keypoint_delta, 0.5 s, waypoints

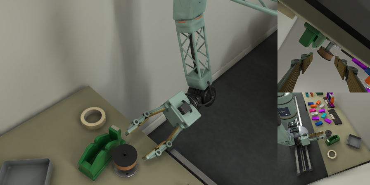R 4 670 433, -72 -6 -69, 59 46 -66, 85. Camera 742, 0 71 70, 100 0 0

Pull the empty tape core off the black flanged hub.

R496501462479571543477484511
